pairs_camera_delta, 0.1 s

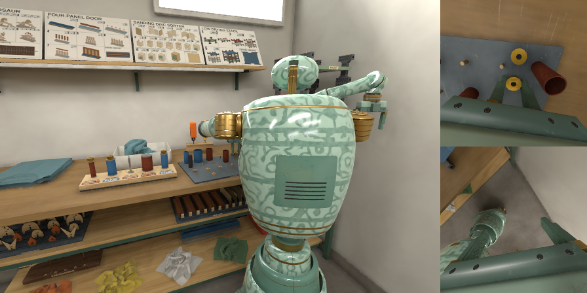R 706 -94 1017, 1 97 26, 100 1 -7, 110. L 104 41 1409, 0 96 26, 96 -8 28, 30. Base. Camera 445, -1 -97 -26

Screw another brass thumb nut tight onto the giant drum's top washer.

R: position x=+0 y=+0 z=+0 | L: position x=-2 y=-52 z=-14 rotation rx=-0.2 ry=-0.4 rz=-0.6 grip=-10 | base forward=+0 left=+0 turn_left=+0.0
